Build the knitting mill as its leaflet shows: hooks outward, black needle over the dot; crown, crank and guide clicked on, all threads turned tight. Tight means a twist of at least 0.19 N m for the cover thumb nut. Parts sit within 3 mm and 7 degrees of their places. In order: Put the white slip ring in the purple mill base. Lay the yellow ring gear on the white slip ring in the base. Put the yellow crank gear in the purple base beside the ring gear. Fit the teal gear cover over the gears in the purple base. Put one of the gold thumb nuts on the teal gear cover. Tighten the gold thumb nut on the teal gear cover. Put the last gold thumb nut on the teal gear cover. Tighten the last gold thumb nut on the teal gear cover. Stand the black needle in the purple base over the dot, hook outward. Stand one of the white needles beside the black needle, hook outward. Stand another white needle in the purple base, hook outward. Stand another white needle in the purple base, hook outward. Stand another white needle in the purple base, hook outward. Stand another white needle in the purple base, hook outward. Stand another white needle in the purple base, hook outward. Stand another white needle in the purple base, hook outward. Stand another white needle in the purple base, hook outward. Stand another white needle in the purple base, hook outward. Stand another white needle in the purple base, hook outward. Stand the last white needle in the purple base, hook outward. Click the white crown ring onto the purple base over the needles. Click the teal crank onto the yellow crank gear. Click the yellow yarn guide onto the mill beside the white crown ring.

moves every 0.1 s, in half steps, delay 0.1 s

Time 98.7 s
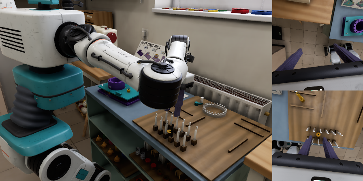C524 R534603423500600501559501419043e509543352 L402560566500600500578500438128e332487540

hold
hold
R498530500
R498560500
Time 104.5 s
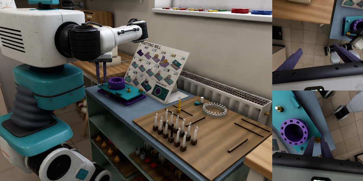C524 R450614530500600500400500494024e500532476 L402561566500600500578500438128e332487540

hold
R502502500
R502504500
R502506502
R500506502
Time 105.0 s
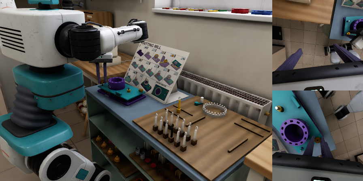C524 R450615530500600500400500494024e500533476 L402561566500600500578500438128e332487540

R498508500
R500508500
R500506500
hold
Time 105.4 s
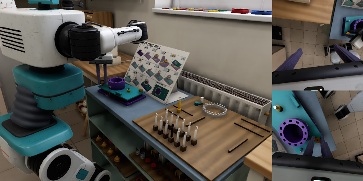C524 R450616530500600500400500494024e500533476 L402561566500600500578500438128e332487540

hold
R500498500
hold
R500504500
R500510500500508500500
R500508500500548500500
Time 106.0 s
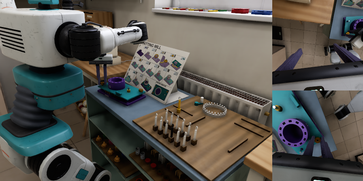C524 R450617530500600500400500495024e500534476 L402561566500600500578500438128e332487540

R500502500502592500500e498490502
R500500500502612500500
R500500500500614500500
R500500500500616500500
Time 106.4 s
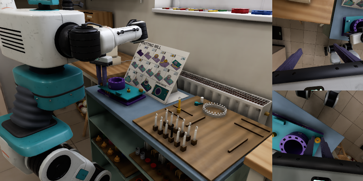C524 R450618530500600500420500559024e500533476 L402561566500600500578500438128e332488540

R500500500500616500500
R500500500500614500500
R502500500500614500500
R502500500500616500500
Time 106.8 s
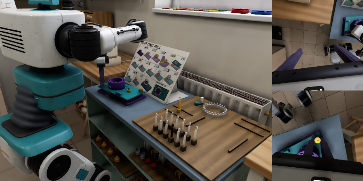C524 R450618530500600500495500600024e499533476 L402561566500600500578500438128e332488540

R502500500500616500500
R502500500500616500500
R502500500502616500500
R500500500502614500500
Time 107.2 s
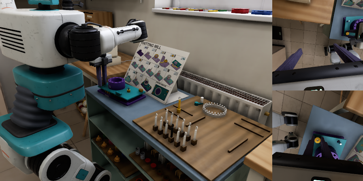C524 R450618530500600500574500567024e499532476 L402561566500600500578500438128e332488540

R500500500500614500500
R500500500500616500500
R500500500500616500500
R500500498500614500500
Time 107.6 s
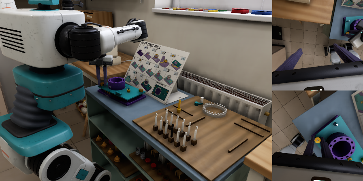C524 R450618530500600500599500485024e499532476 L402561566500600500578500438128e332488540

R500500498500614500500e496490503
R500500500500616500500
R500500500500616500500
R500500500500614500500
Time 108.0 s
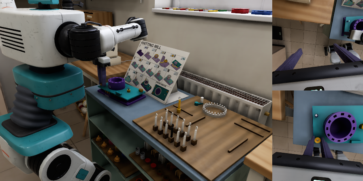C524 R450618530500600500551500414024e499530476 L402560566500600500578500438128e332487540

R500500500500614500500
R500500500500616500500
R500500500500608500510
R500500500500566500507
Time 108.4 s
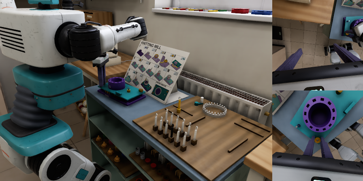C524 R450618530500600500466500406024e499529477 L402561566500600500578500438128e332487540

R500500500500522500500
R500500500500504500500
hold
hold
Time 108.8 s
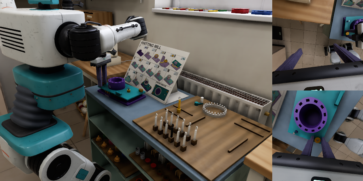C524 R450618530500600500448500414031e498529477 L402561566500600500578500438128e332487540

R500500500500492500500
R500500500500450500500
R500500500500406500500
R500500500500386500500
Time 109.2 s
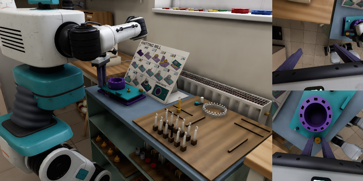C524 R450618530500600500473500404031e498529477 L402561566500600500578500438128e332487540

R500500500500382500500
R500500500500384500500
R500502500500384500500
R500502500500384500500
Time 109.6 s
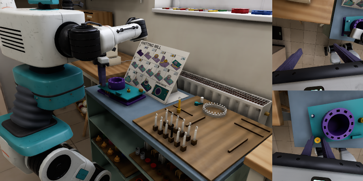C524 R450618530500600500558500419031e499531476 L402561566500600500578500438128e332487540

R500500500500384500500
R500498500500382500500
R500500500500382500500
R500500500500384500500
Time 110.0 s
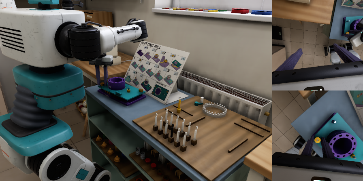C524 R450618530500600500600500495031e499532476 L402561566500600500578500438128e332487540

R500500500500384500500
R500500500500384500500
R500500500500384500500
R500500500500384500500
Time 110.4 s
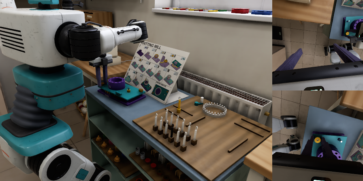C524 R450618530500600500566500575031e500533476 L402561566500600500578500438128e332487540

R500500500498384500500
R500500500498382500500
R500500500500382500500
R500500500500384500500
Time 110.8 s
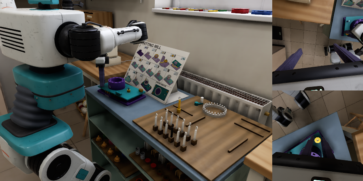C524 R450618530500600500483500598031e500534476 L402561566500600500578500438128e332487540

R500500500500384500500
R500500500500384500500
R500500500500384500500
R500500500500384500500
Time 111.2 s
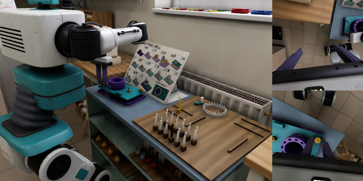C524 R450618530500600500412500548031e500534476 L402561566500600500578500438128e332487540

R500500500500392498500
R500500500500432498500
R500500500500476500500
hold
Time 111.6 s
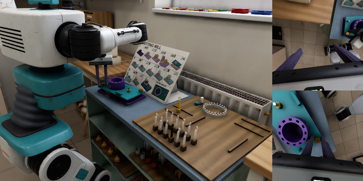C524 R450618530500600500401500487031e500535476 L402561566500600500578500438128e332487540

hold
R500500500500502500482
hold
hold
hold
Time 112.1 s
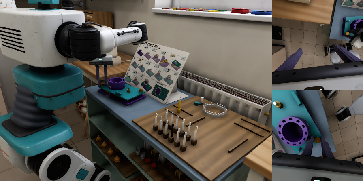C524 R450618530500600500401500487024e500535476 L402561566500600500578500438128e332487540

R500500500500508500500e500492500
R500500500500550500500
R500500500500594500500
R500500500500612500500
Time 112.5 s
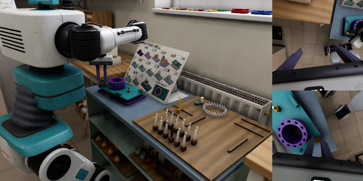C524 R450618530500600500400500504024e500534476 L402561566500600500578500438128e332488540

R500500502500616500500
R500500500500616500500
R500500500502616500500
R502500500500618500500
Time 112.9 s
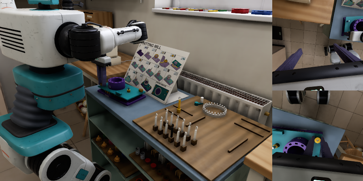C524 R450618530500600500439500579024e499534476 L402560566500600500578500438128e332488540

R502500500500618500500
R502500500500616500500
R502500500500616500500
R502500500500618500500
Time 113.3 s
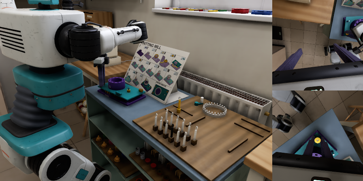C524 R450618530500600500524500597024e499533476 L402561566500600500578500438128e332487540

R502500500500616500500e498492502
R502500500500616500500
R502500500500618500500
R502500498500618500500
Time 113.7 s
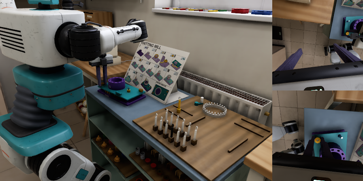C524 R450618530500600500591500542024e499532476 L402560566500600500578500438128e332487540

R500500498500616500500
R500500498500616500500
R500500498500616500500
R500500498500616500500
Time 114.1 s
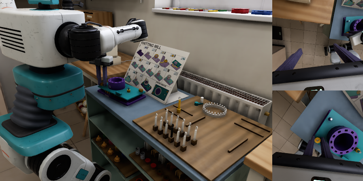C524 R450618530500600500589500455024e499532476 L402561566500600500578500438128e332487540

R500500498500616500500
R500500500500618500500e494486503
R500500500500618500500
R500500500500616500500
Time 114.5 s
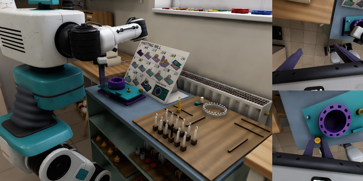C524 R450618530500600500521500402024e499530476 L402561566500600500578500438128e332488540

R500500500500608500510
R500500500500568500507
hold
hold
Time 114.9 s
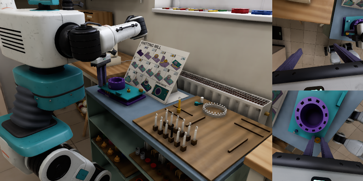C524 R450618530500600500450500414024e498529477 L402560566500600500578500438128e332488539

R500500500500500500500
hold
R500500500500492500500
R500500500500450500500
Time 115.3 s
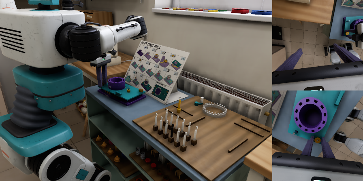C524 R450618530500600500448500414031e498529477 L402561566500600500578500438128e332488539

R500500500500406500500
R500500500500386500500
R500500500500382500500
R500500500500384500500
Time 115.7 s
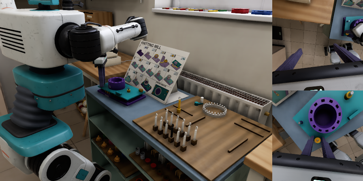C524 R450618530500600500506500400031e499530476 L402561566500600500578500438128e332488539

R500500500500384500500
R500500500500384500500
R500500500500384500500
R500500500500382500500
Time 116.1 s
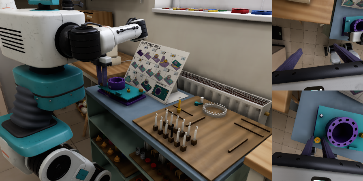C524 R450618530500600500582500442031e499531476 L402561566500600500578500438128e332488539

R500500500500382500500
R500500500500384500500
R500500500500384500500
R500500500500384500500
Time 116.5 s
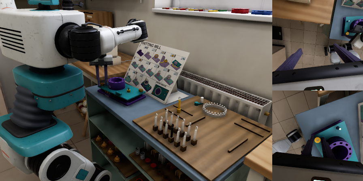C524 R450618530500600500596500528031e499532476 L402561566500600500578500438128e332488539

R500500500500384500500
R500500500500384500500
R500500500500384500500
R500502500500382500500
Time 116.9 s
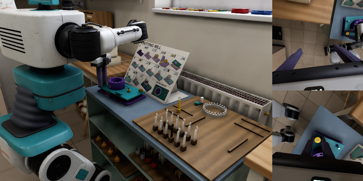C524 R450618530500600500538500592031e500533476 L402561566500600500578500438128e332488539

R500502500500382500500
R500500500500384500500
R500500500500384498500
R500500500500384498500e496494503
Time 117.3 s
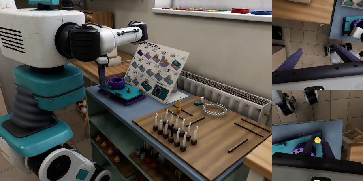C524 R450618530500600500451499587031e500534476 L402561566500600500578500438128e332488539

R500500500498384500500
R500500500498384500500
R500500500500392500500
R500500500500432500500
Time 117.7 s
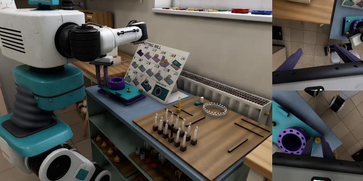C524 R450618530500600500401500517031e500534476 L402561566500600500578500438128e332488539

R500500500500476500500
hold
hold
R500500500500502500482
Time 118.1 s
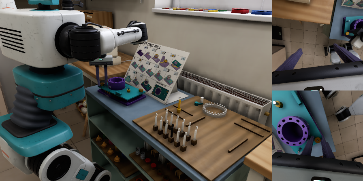C524 R450618530500600500401500486031e500534476 L402561566500600500578500438128e332488539

hold
hold
hold
hold
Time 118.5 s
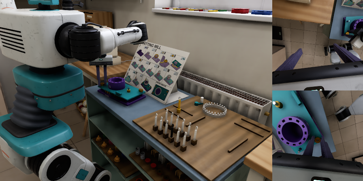C524 R450618530500600500401500487024e500534476 L402561566500600500578500438128e332488539

hold
R500500500500508500500
R500500500500550500500
R500500500500594500500
R500500500500612500500
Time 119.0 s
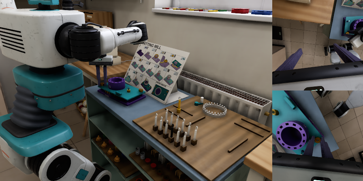C524 R450618530500600500401500514024e500534476 L402561566500600500578500438128e332488539

R500500500500616500500
R500500500500616500500
R500500500500616500500
R500500500500616500500
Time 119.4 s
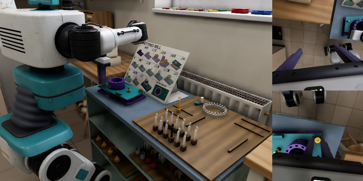C524 R450618530500600500448500585024e500534476 L402561566500600500578500438128e332488539

R500500500500618500500e498488502
R500500500500618500500
R500500500500616500500
R500500500500616500500
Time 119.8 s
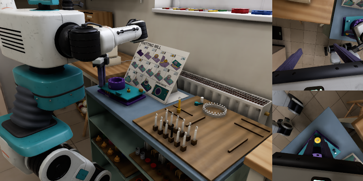C524 R450618530500600500535500594024e499532476 L402561566500600500578500438128e332488539

R500500500500616500500
R500500500500618500500
R500500500500618500500
R500500500500616500500
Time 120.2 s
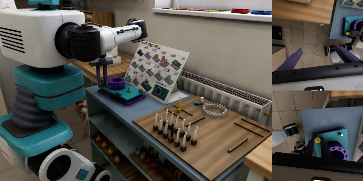C524 R450618530500600500595500531024e499532476 L402561566500600500578500438128e332488539

R500500500500616500500
R500500500500616500500
R500500500500616500500
R500500500500618500500
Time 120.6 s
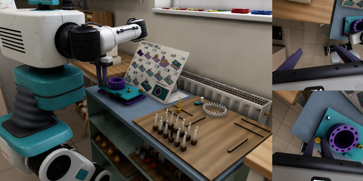C524 R450618530500600500584500446024e499531476 L402561566500600500578500438128e332488539

R500500500500618500500
R500500500500616500500
R500500500500616500500
R500500500500616500500
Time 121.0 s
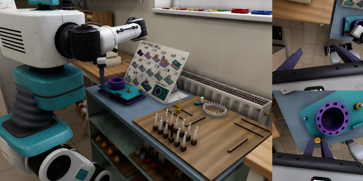C524 R450619530500600500510500400024e499531476 L402561566500600500578500438128e332488539

R500500500500608500510
R500500500500568500507
hold
hold
